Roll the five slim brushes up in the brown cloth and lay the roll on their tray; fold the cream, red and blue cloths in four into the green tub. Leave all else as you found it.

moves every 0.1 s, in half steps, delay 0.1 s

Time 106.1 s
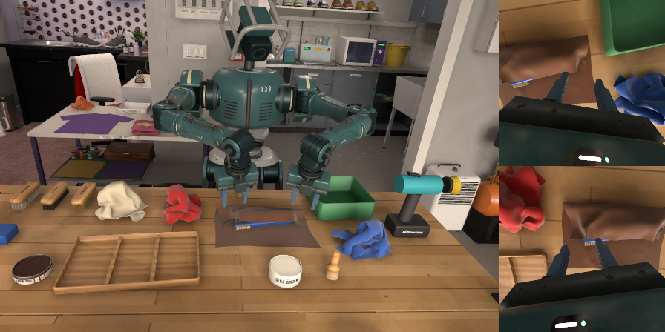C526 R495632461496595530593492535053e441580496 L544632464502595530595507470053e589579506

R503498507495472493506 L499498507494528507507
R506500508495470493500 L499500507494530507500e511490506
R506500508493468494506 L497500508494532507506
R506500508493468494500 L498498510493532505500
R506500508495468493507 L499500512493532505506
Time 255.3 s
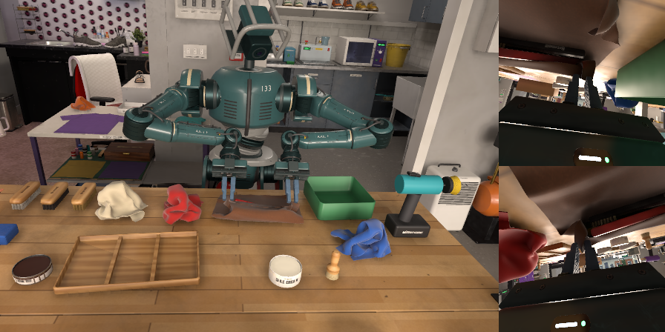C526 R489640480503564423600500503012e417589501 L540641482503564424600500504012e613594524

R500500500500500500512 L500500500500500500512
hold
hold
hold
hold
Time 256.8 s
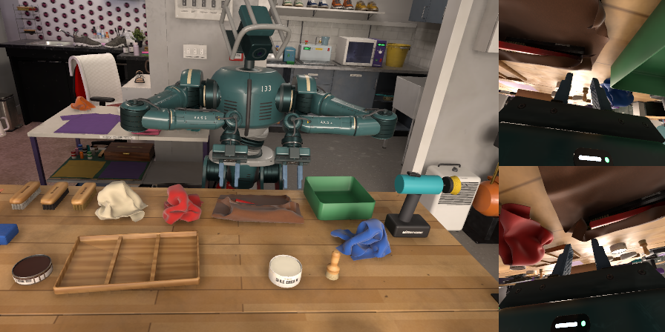C526 R489632487502579439600500504036e415583501 L539632489502579439600500504034e613586523

R499508529527500501500 L494504527529500501500
R498512531531500502500 L491508528531500502504
R499514533535500500500 L488510532533500501500
R498514536535500500504 L488510533535500500500
R498514536535500500500 L488510533536500502500
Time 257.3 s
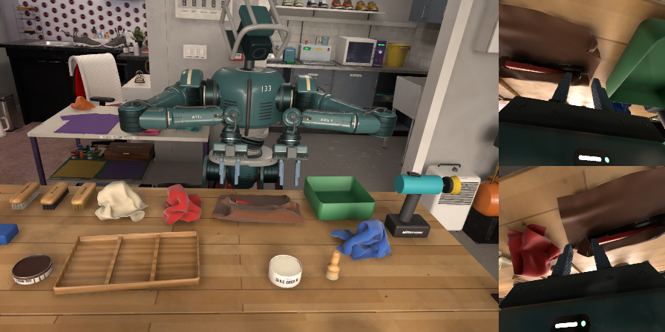C526 R489635496502593464600500504036e414585501 L537634497501593464600500504038e611584521

R500516535536500502503 L488510533536500502500
R500516530531500502500e498508501 L489510531533500501500
R499514529529500501500 L491508528529500501504
R498512525524500500500 L491506524524500500500
R500508520518500501500 L492506517518500501500e490498493
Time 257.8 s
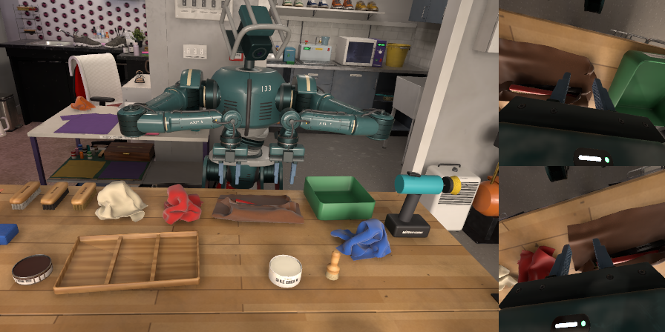C526 R489639504501600494600500504041e413588502 L534636505500600494600500504042e608586519

R500504511509500500500 L497504508509500500500
hold
hold
L500500500
L498500496500500500514
R497500499501494502500 L496500480
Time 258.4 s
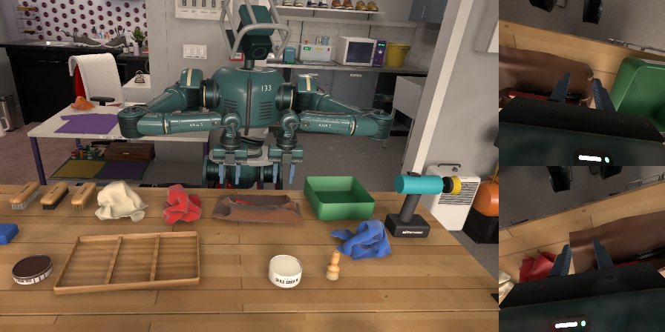C526 R489639506500600499600500504041e413589502 L533637507500600500600500504042e607585518

R497498499503488501500 L490498463500500500527
R497498499502482499500 L487498447
R496498500500478500500 L485496437500500500524
R496498500500476500500 L483496431
R496498500500474500500 L483498431500500500521
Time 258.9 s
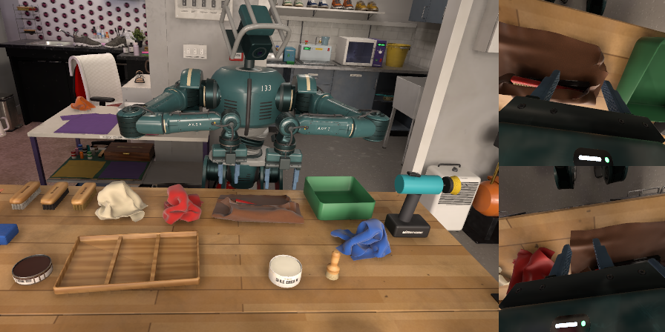C526 R488639506500600500598500519041e413589502 L530636494500600500600500504084e603585515

R495498498500474500500 L485498437
R495498498500474500500 L488498442
R496498500500474500500 L488500448
R496500500500474500497 L490504452
R496500500501474502500 L492508458
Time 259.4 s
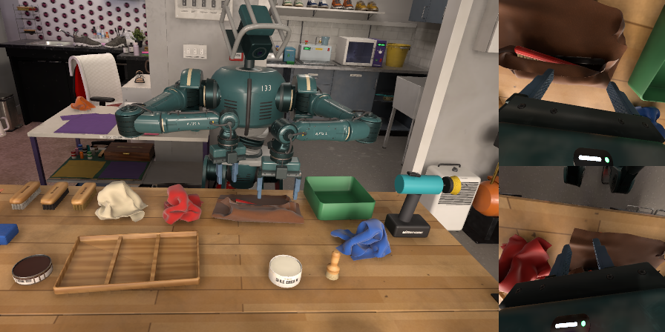C526 R486639506500600500591500543040e411588503 L526636478500600501600500504100e595585509

R496500500501472502500 L492512462
R497500497500472500500 L494514472
R497500497500472500500 L496516482
R497500499500472500500 L499518492e497504499
R497502499500474500497 L500522500e500502500
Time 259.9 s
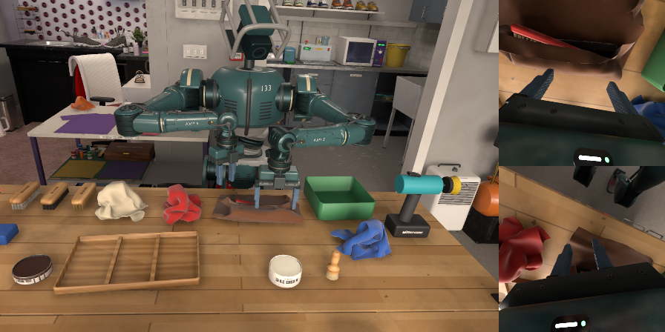C526 R485639505499600500576500565038e411588503 L525639470500600501600500504100e590587507

R498502496500474500497 L500520504
R498502496500472500500 L501516506
R499502498500472500500 L500510509
R499502498500474500500 L499502513
R499502498500474500500 L500500520
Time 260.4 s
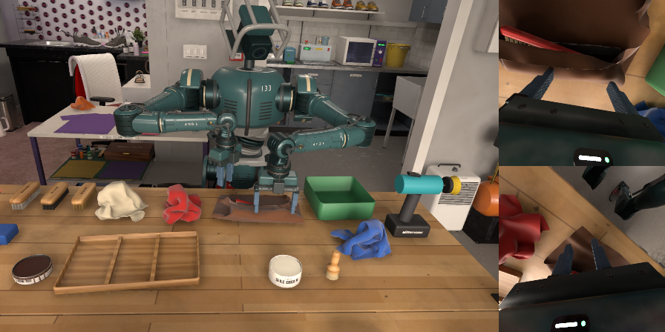C526 R485639505499600500559500581035e410588503 L525644471500600500600500504100e590588507

R499502498500474500500 L499500522
R498500496500474500500 L498498525
R498500496500476500500 L499498527
R499500498500478500500 L500500526
R501502497500478500500 L500500526
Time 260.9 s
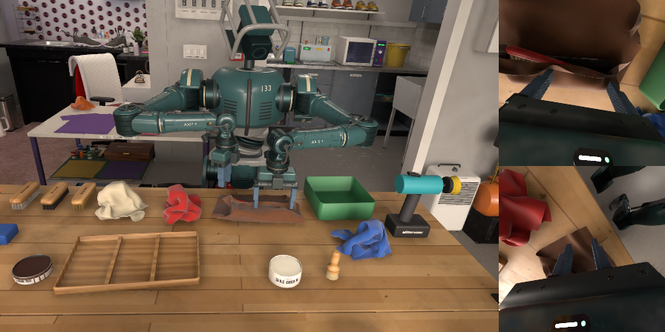C526 R485639504500600500535500594035e410588504 L524643478500600500600500504100e593588508

R501502497500480500500e504490498 L500500524
R499502498500480500500 L499500522
R499502498500480500500 L500502520
R500502500500482500500 L500502520
R502502499500484500500 L500504520
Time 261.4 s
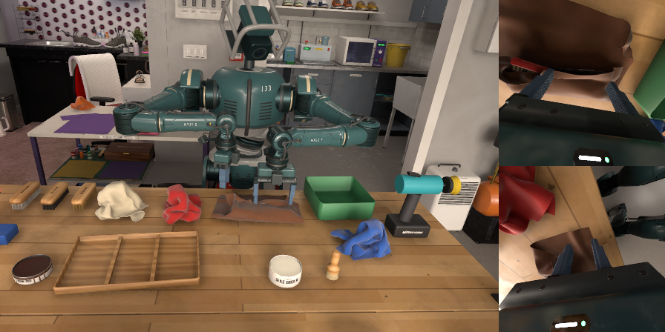C526 R485640504500600500516500599035e410587504 L524644484500600500600500504100e595589510

R501502497500484500500 L502504519
R499504498500486500500 L502502519
R499504498500490500500 L501502517500502500492
R499502498500492500500 L503498516500504500500
R500502500500494500500 L504494514500508500490
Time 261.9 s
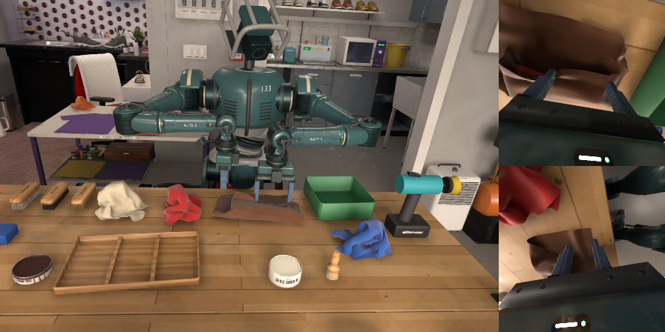C526 R485641503500600500504500600035e410587504 L525644489500600500600500503092e597590511

R500502500500496500500 L506488513500516500500
R500502500500496500500 L506484513500524500492
R499502498500494500500 L507482512500528500500e511482504
R499502498 L509482511502532499492
R501502497500498500500 L509482511502534499500
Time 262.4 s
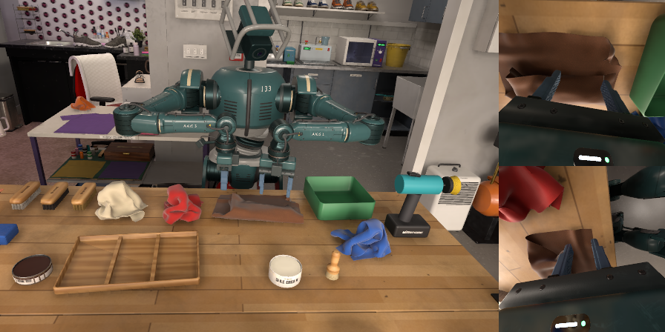C526 R485641503500600500499500600035e409588504 L526640493500600500599500483072e599587512

R502502499500498500500 L507484512500536500492
R500502500500498500500 L507488510500534500500
R500502500500498500500 L507492510500532500500
R500502500 L507496510500532500500
R500502500 L506500508500532500495
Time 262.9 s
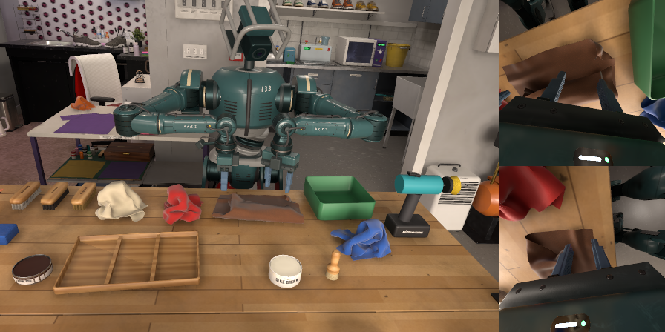C526 R485642503500600500497500600035e410588504 L528637496500600500588500452060e601585513

R500502500 L504502509500532500500
L503504512500534500497
R500502500 L505504511500534500500
L504506509500534500497
R500502500 L504506509502536499500
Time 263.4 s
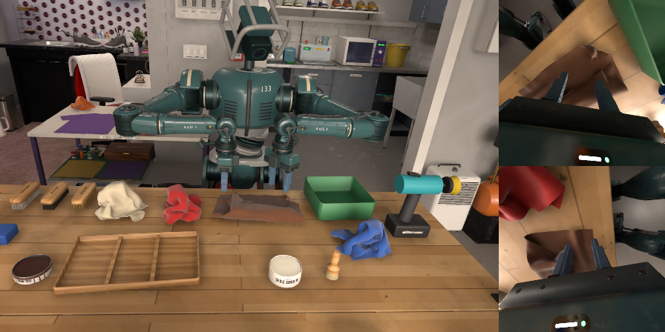C526 R485642503500600500497500600035e410588504 L530638499500600500568500427049e603586514

L504506509502538499500
R500502500 L504508509500536500500
L504508509500534500495e506496504
L504506509500534500500
R500502500 L501506508500534500500
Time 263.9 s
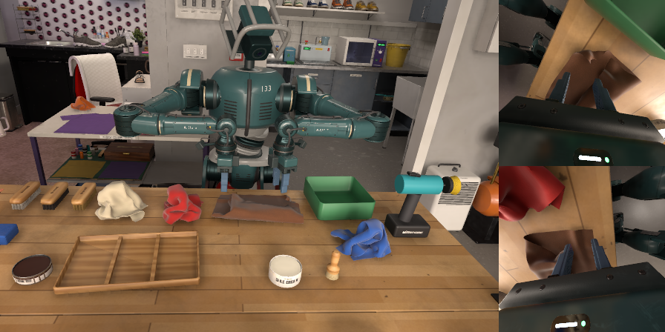C526 R485643503500600500497500600035e410588504 L531640501501600500539500408044e604586515

L503508507500530500500
L503506507501528502495
R500500500 L503506507501526502500
L502506505500522500497
L502504504500518500500
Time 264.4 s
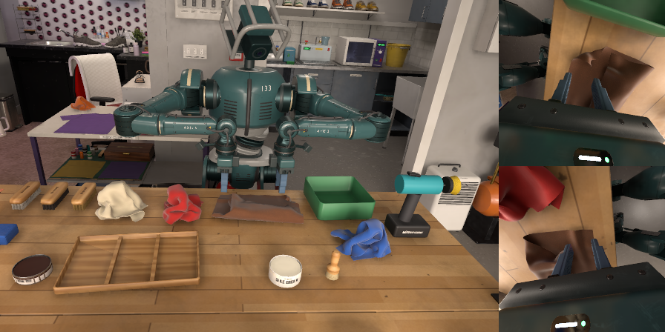C526 R485643503500600500497500600035e410588504 L532641503500600500513500401036e605587516

L502502504500516500500
hold
hold
hold
R500508500 L498508501
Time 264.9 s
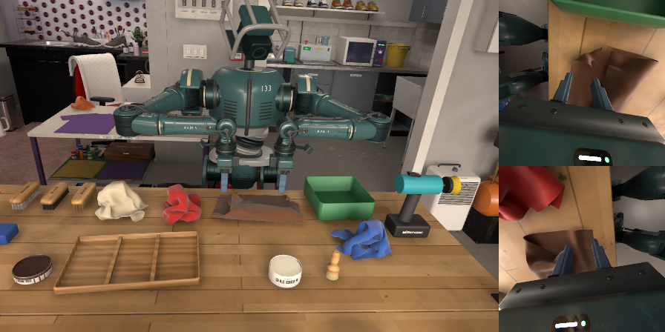C526 R485643503500600500497500600035e410588504 L532642504500600500504500400036e606587517

R500516500 L498516501
R498522501 L498522501
R498524501 L498526501
R499526498 L500528500
R499526498 L500526500
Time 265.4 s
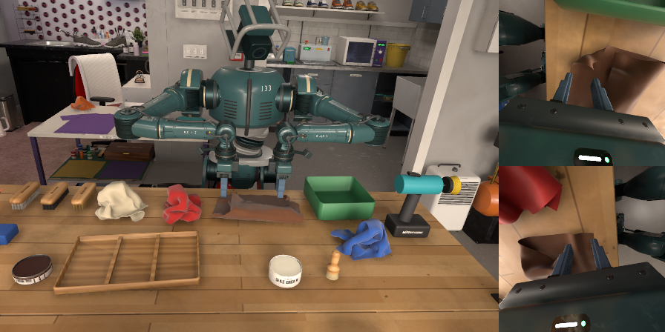C526 R485647503500600500497500600035e409591504 L531646504500600500504500400036e605590517

R500522500 L498522501
R500516500 L498518501
R500508500 L500510500
hold
hold
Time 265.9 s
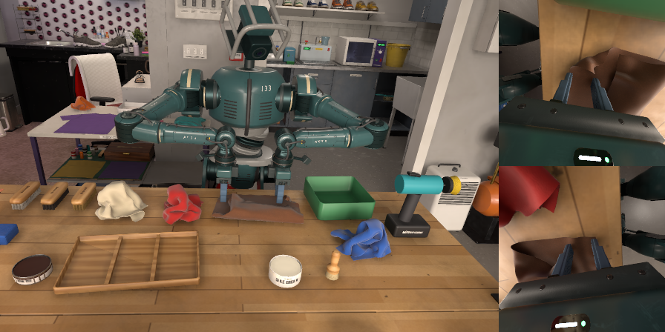C526 R485652503500600500497500600035e409593504 L531652504500600500504500400036e605592517

hold
R500504500 L500502500
R500506500 L500506500
R500508500 L500508500
R500508500 L500508500
L500508500
hold
